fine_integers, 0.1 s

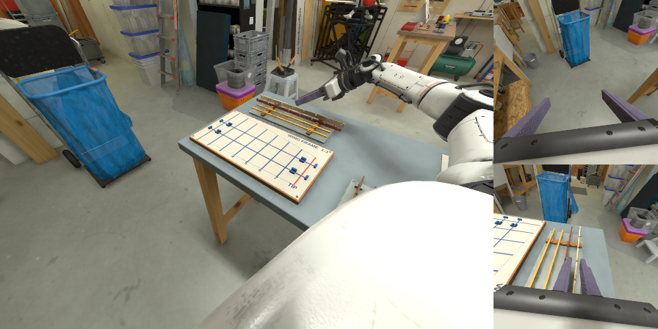R 562 -659 51, 76 18 -62, 23 -97 0, 20. L 481 388 136, 74 -9 -67, -12 -99 0, 128. Base. Head -38 45. Camera 134 -50 401, 56 -43 -71, -61 -79 0
56198,-65903,5099,-27296,-3128,-13119,2005,48127,38836,13644,28250,-1693,12543,12800,0,0,0,-6616,7884

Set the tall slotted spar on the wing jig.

56283,-66040,4603,-27311,-3112,-13111,2005,48134,38827,13671,28252,-1694,12542,12800,18,10,2,-6616,7884
